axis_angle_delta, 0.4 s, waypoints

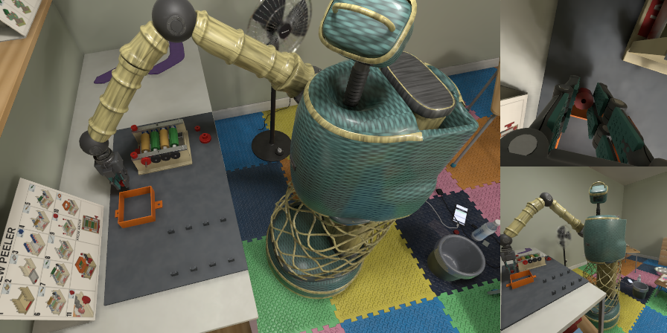R 839 -156 74, 0 1 -100, -100 -4 0, 22. Base. Camera 434 569 1012, -9 -58 -81, -98 20 -4

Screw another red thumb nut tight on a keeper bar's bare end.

position: -1.7 -0.6 4.0; rotation: 0.00 0.00 1.00 29.3; gripper: 1.3
base: 0.0 0.0 0.0
